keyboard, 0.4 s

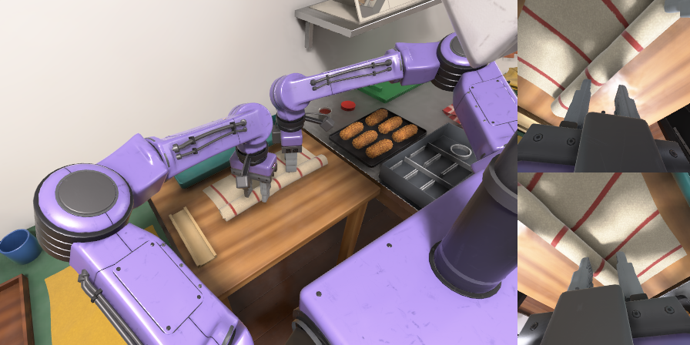R 45 554 587, 0 100 0, 0 0 100, 36. L -45 553 481, 0 100 0, 93 0 -38, 36. Base. Camera 1399, -5 71 70, 100 7 0

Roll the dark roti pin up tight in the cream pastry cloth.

R> d19 s27
